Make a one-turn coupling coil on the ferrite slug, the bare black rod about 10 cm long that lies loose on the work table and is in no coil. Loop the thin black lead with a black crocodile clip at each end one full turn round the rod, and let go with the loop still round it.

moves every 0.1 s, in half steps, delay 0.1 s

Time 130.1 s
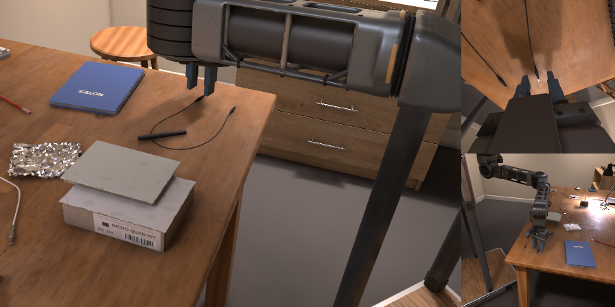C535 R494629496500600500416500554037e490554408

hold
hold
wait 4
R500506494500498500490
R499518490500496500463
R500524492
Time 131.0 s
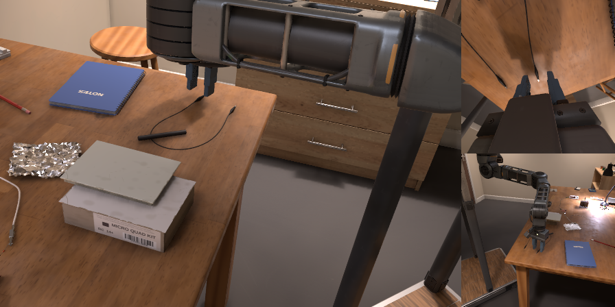C535 R494630496500600500416500554037e490555408

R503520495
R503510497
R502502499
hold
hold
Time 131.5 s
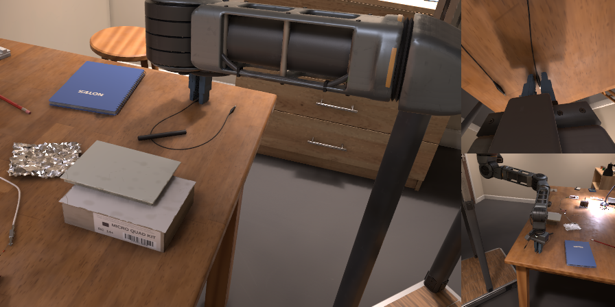C535 R493634495500600500415500553010e490558407

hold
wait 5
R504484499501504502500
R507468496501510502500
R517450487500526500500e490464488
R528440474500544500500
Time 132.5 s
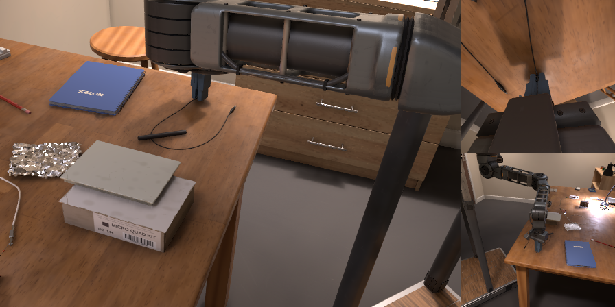C535 R494632495499600501417499555006e489556406

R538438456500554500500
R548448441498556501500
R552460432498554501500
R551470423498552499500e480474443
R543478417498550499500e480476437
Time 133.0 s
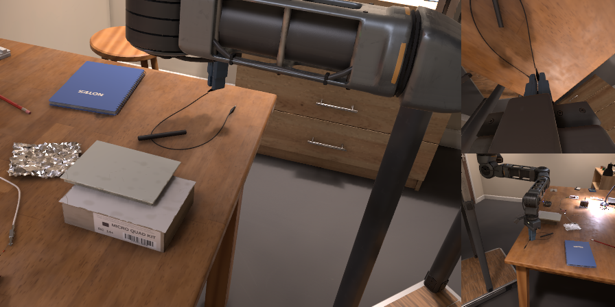C535 R504619483499600501449499586007e485548396

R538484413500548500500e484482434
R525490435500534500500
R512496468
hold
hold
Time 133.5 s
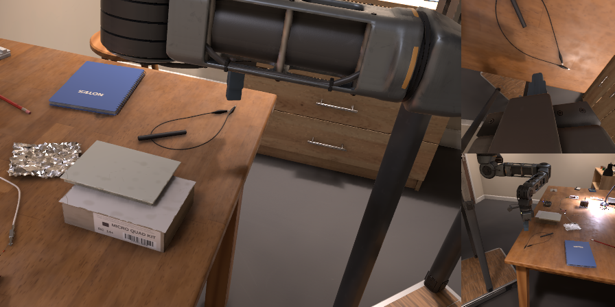C535 R512616466499600501480499598000e481544383

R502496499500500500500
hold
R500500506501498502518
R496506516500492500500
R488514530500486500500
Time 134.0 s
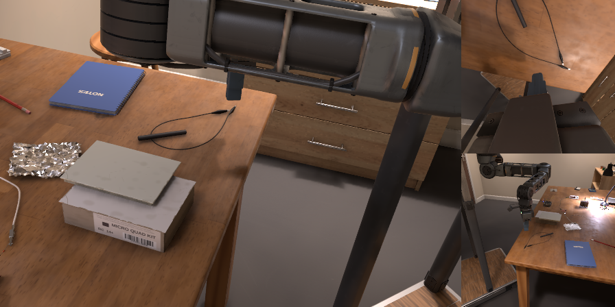C535 R511616467499600501479499598000e482544384

R480524547500478500500
R476534556500474500500
R476540556500474500500e513524548
R481538543501480502500
R491532525501488502500
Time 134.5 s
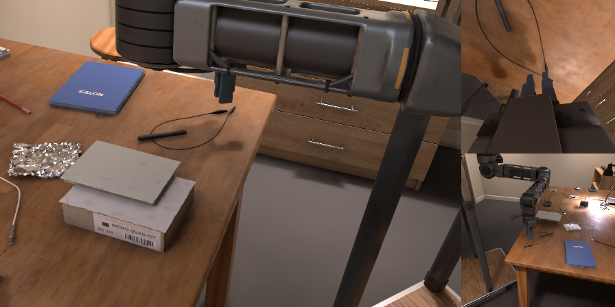C535 R506623478500600500462500593018e484550392

R498520509
R502508501
hold
hold
R502508499
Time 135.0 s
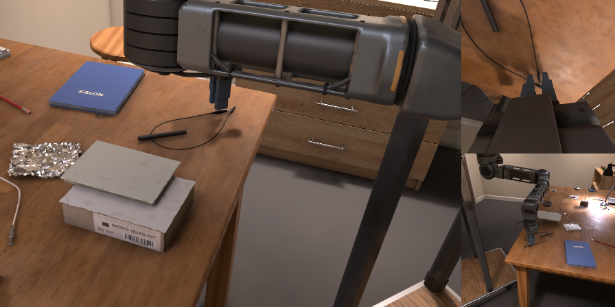C535 R504629481499600500457499590018e485553396

R502520501500502500482
R504524501
R504518501500502500500
R504510499
R502502499
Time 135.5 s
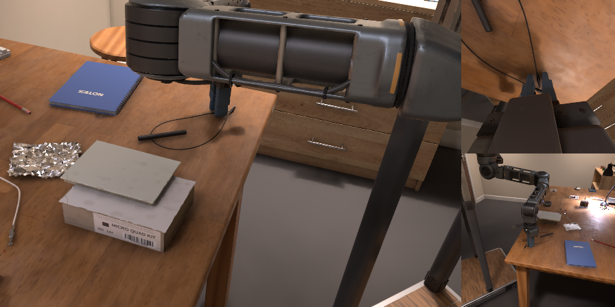C535 R505634481499600500459500591018e485556396

hold
hold
hold
hold
hold
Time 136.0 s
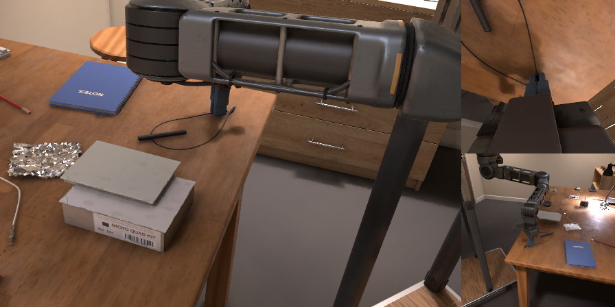C535 R505634481499600500459499591006e485556396

R501482498501504502500
R503466495501508502500
R508448483500522500500e491466484
R514436469500534500500e489456470
R519434449500544500500e485454452
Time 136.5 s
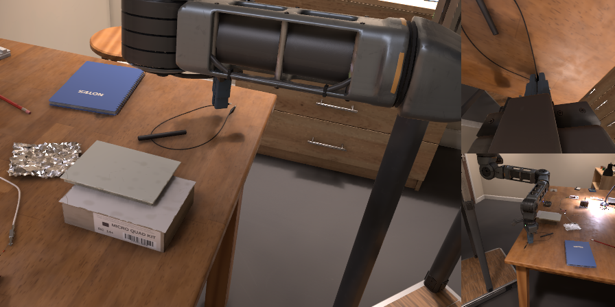C535 R505627479499600501469499595006e484553394

R520442432500546500500e483462438
R522462417498546499500
R518468410500546500500
R512484407500544500500e490482413
R502492404500542500500e493482408
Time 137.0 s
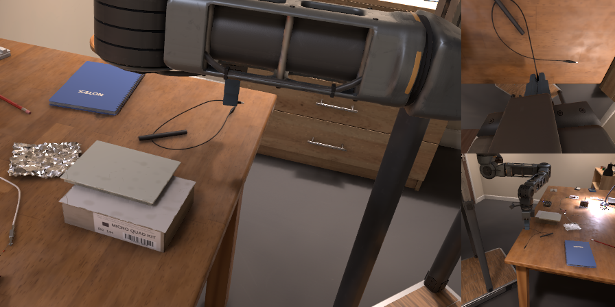C535 R510616460499600502510498600006e481544378

R493498402498542499500
R484500405498544499500
R475512409498546501500
R468518415498548501500e510500404
R466536422500550500500e514506417
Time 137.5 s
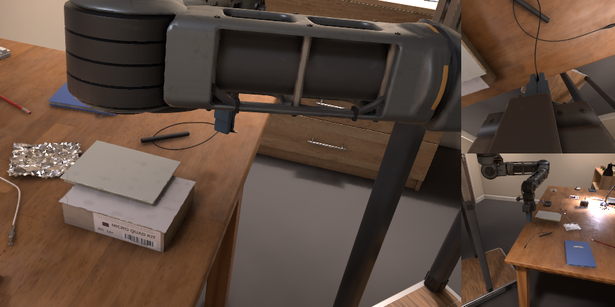C535 R506617435500600502548499588006e480542353

R469552432500550500500
R479556454500544500500
R488560470499534502500
R494546487499520502500
R498530494
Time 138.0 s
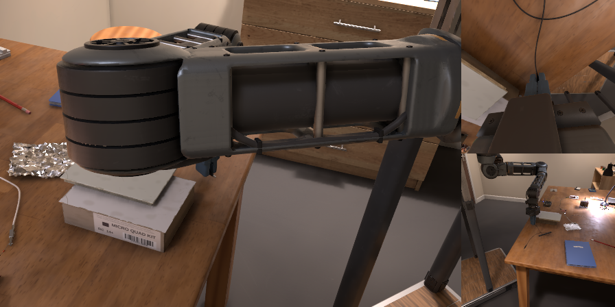C535 R500631422500600501577499564006e484547337

R500512500
hold
hold
R502496499
hold
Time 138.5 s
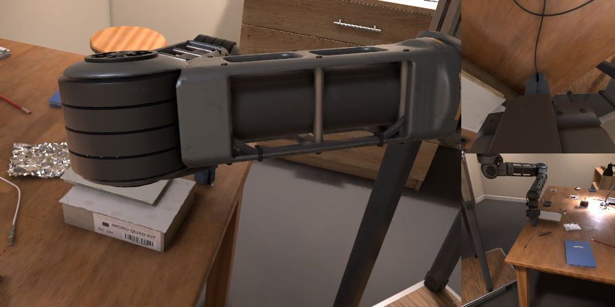C535 R500634422500600501578499563006e484550337

R502498499500500500518
hold
hold
hold
hold
hold
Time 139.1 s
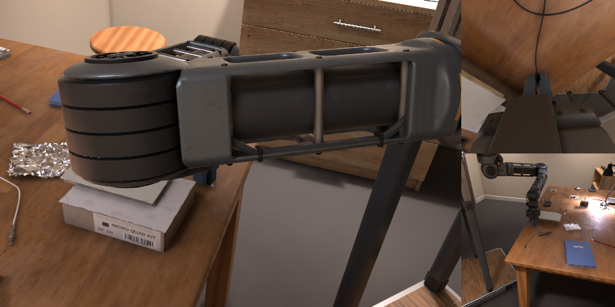C535 R500634421500600501578499563015e484550337

hold
hold
R502494501500500500513
R501484504
R502472508500502500500e497478505
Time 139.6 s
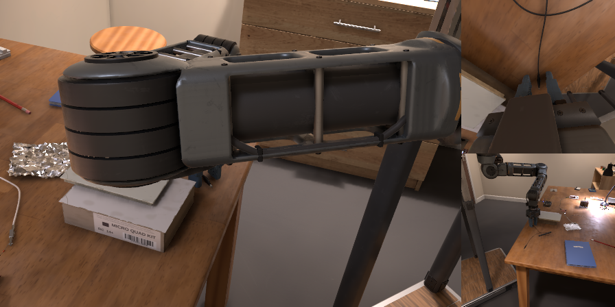C535 R500634422500600501578499563036e484550337

R506460523500516500500
R512454542500532500500
R515460568500540500500
R517472584500542500500
R520484594498540501500e487492603
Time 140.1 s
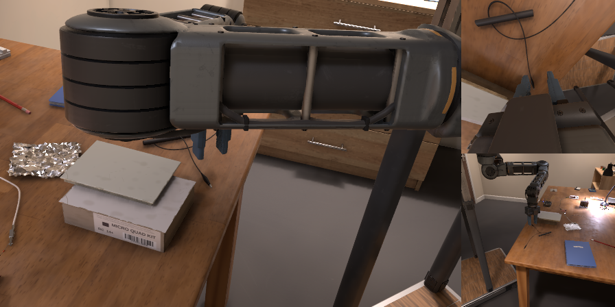C535 R502625433501600501590499544037e482544345

R523490595498536501500e494496605
R523494597501534502500e498504604
R521498596502534499500e502512597
R519494598501534502500e510504597
R523504595500534500500
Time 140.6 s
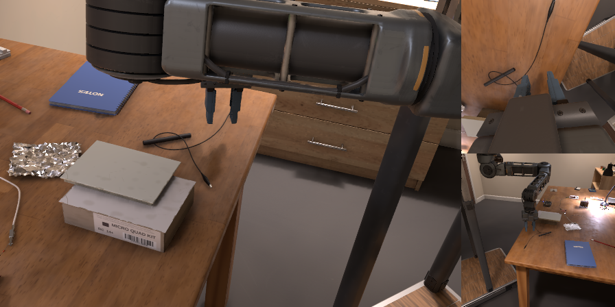C535 R507623458501600500599499513037e480544372

R523502595500536500500
R520504594501538502500e521506592
R519514582501540502500
R514518567502540501500
R509520541502532499500
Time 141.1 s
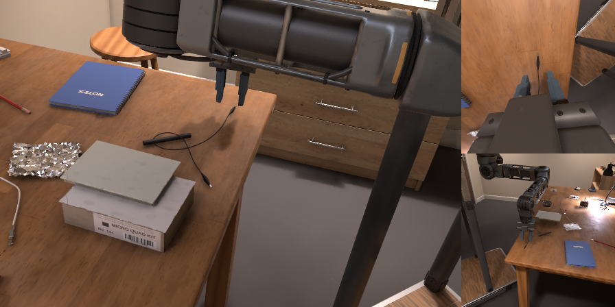C535 R511627483500600500597500475037e486548399

R505514519501520502500
R504506505
R502500501
R502498499502500499500
hold
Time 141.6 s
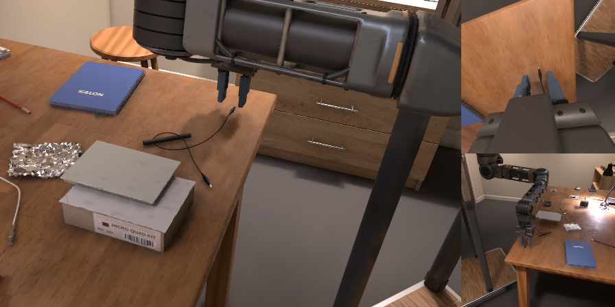C535 R512629485500600500594500466037e487550402

R502496499500500500500
R501498498500500500490
R507506494500502500500
R510516491500504500463
R509522493e499506498
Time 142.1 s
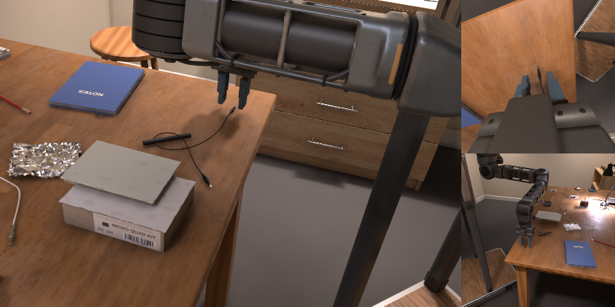C535 R512630485500600500594500465036e487551401

R503520495
R501512498
hold
hold
hold
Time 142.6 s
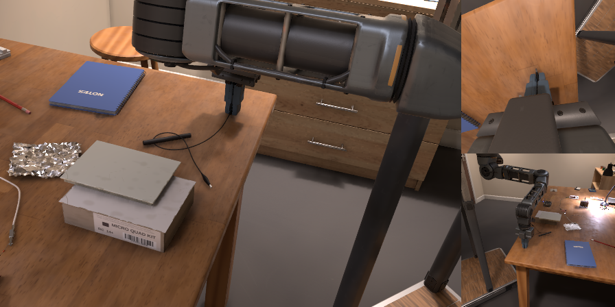C535 R513634484500600500594500465006e487552401

R502484499500498500500
R499468502500496500500
R490446509500492500500
R479432514500486500500
R462428527500480500500e503462510
R446440538498476501500
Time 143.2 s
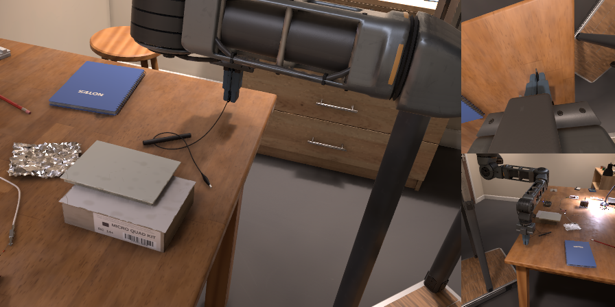C535 R510625486500600500595500470006e486548401

R435458549501476502500
R427476550501478502500
R420486549501478502500e518500536
R417496544501478502500e520504540
R415506538501478502500e521512538
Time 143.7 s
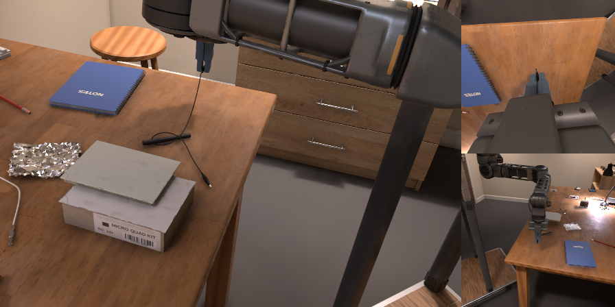C535 R493615497500600500600500490006e490545409

R415516532500478500500e524520543
R420538526500478500500
R431552521501478502500
R452560513501482504500
R471560508501486502500
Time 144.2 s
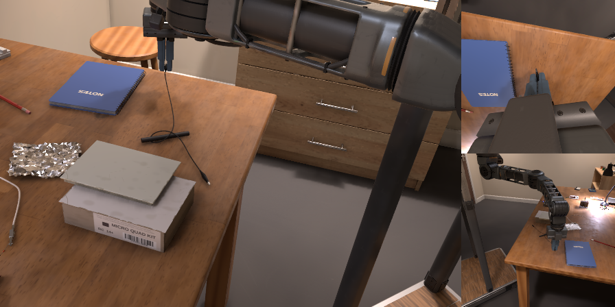C535 R470624506501600500599499512006e498554422

R487548506
R496532501
R502512499501500502500
hold
hold
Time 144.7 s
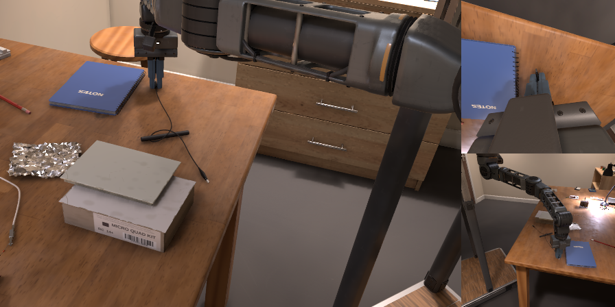C535 R467634507500600500599500517006e500559425

R502498499500500500512
hold
hold
hold
hold
hold
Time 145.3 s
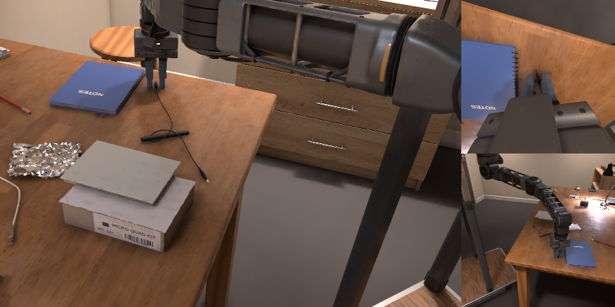C535 R467634507500600500599500517018e500559425

R502492499
R502484499
R502472499e496480495
R502452499e494468493
R502436499500500500522
R502428499
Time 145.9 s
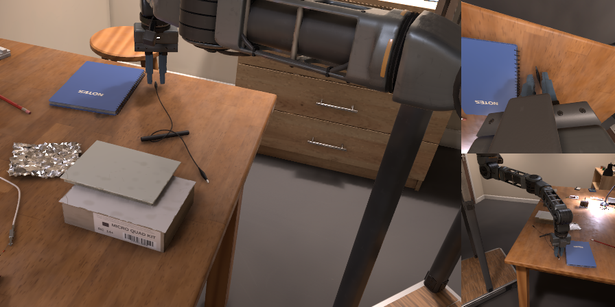C535 R467629507500600500599500517018e499555424

R504432499
R502444499
R502462499
R502480499
hold
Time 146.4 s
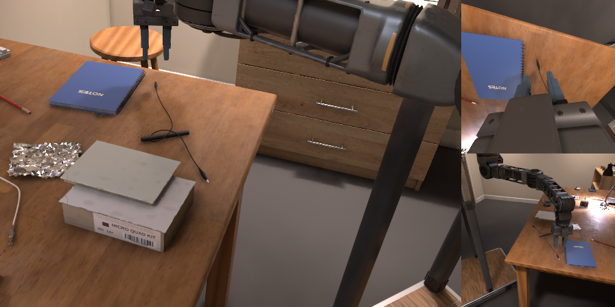C535 R467615507500600500599500517040e498548423

R502496499
hold
hold
hold
hold
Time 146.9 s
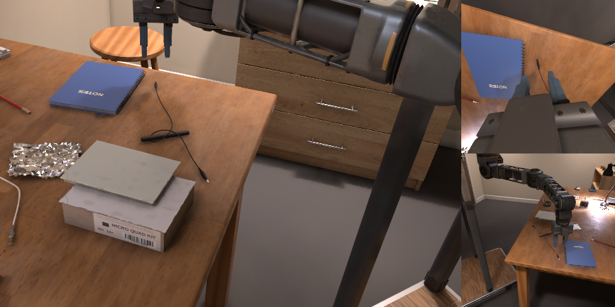C535 R467614507500600500599500517040e498548423

hold
hold
hold
hold
hold
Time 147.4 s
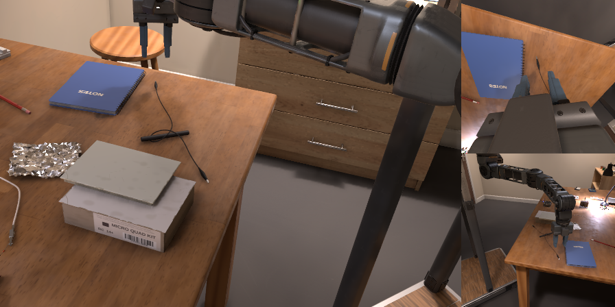C535 R467614507500600500599500517040e498548423

done
